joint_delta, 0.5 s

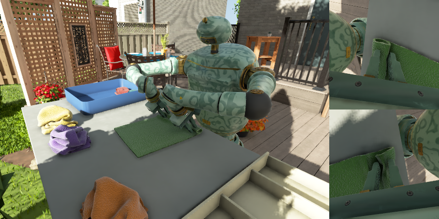R joints 104 25 -89 102 -102 120 131, 408 -76 827, -56 0 -83, -83 6 56, 18. L joints 107 30 -94 103 163 -123 27, 410 116 826, -56 6 -82, 83 -1 -56, 18. Torso joints 151. Base. Camera 975 620 1232, -58 -72 -39, -78 62 1

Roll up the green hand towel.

R526501503499488501497517 L522501510502484499502517 B500500500
